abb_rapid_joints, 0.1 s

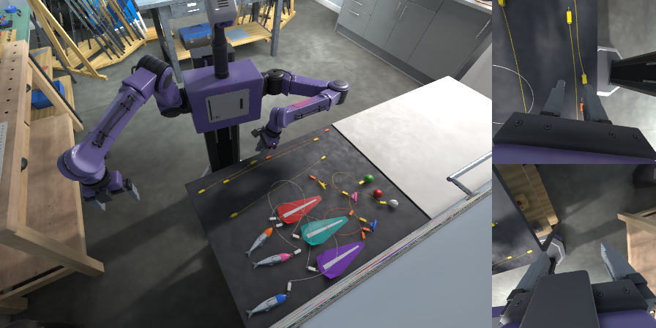R joints 151 -2 -42 81 49 -94 -14, 488 -469 273, 0 0 -100, 0 -100 0, 94. L joints 93 58 94 137 75 88 -40, 335 81 121, -2 -34 -94, -100 5 0, 34. Torso joints 685. Base. Camera 936 -202 934, -56 20 -81, 33 94 1
T_ROB_R: MoveAbsJ [150.6,-2.2,-41.7,80.9,49.2,-93.7,-13.5], vmax, fine, tool0;
T_ROB_R: g_MoveTo 94.0;
T_ROB_L: MoveAbsJ [93.2,57.7,94.3,136.9,75.3,88.4,-39.8], vmax, fine, tool0;
T_ROB_L: g_MoveTo 33.7;
Set_torso [685.3];
Set_base [0.0,0.0,0.0];

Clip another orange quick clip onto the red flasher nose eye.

T_ROB_R: MoveAbsJ [150.5,-2.2,-41.7,80.6,49.2,-93.8,-13.4], vmax, fine, tool0;
T_ROB_L: MoveAbsJ [93.2,58.0,94.3,137.1,75.3,88.4,-39.9], vmax, fine, tool0;
Set_base [0.0,0.0,5.9];
